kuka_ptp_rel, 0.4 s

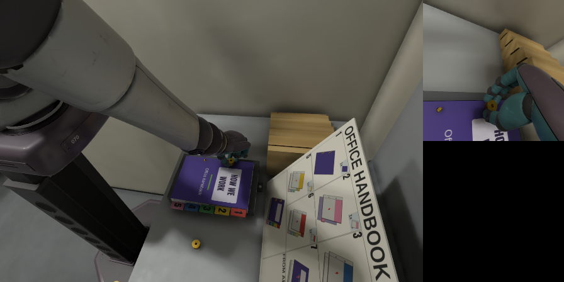R joints 27 68 33 117 151 12 133, 428 134 63, -1 0 -100, 50 87 0, 11, tips 13 30 125, 23 53 125, 6 58 125, -10 43 56, -22 41 51. Torso joints 804. Base. Camera 535 -267 586, -25 64 -72, 97 22 -13

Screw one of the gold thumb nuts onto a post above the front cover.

PTP_REL {A1 -11.59, A2 -3.68, A3 -9.01, A4 3.02, A5 7.65, A6 11.46, A7 12.91}
GRIP(0.0)
SET_thumb({thumb_x -2.7, thumb_y -15.7, thumb_z 3.9})
SET_index({index_x 1.2, index_y 6.8, index_z 2.7})
SET_middle({middle_x -0.2, middle_y 10.4, middle_z 4.5})
SET_torso({t1 0.9})
